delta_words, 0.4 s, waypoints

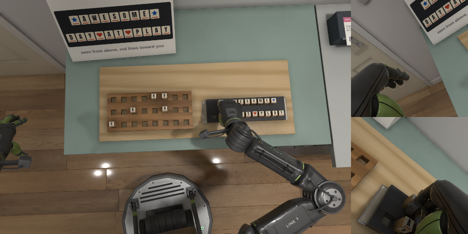R 166 1000 163, 0 100 0, -4 0 100, 20, tips 15 22 124, 15 71 125, 7 43 65, -10 42 59, -22 41 53. L -459 817 60, 0 100 0, 20 0 -98, 96, tips 15 12 123, 21 -106 124, 4 -106 125, -13 -107 122, -28 -104 102. Base. Camera 1060, -1 99 15, 100 1 0

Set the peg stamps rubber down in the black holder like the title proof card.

R left 46 up 30 away 16 tipaway 0 close 1t500501501i500500500m500500508r500498506l501498505 L right 0
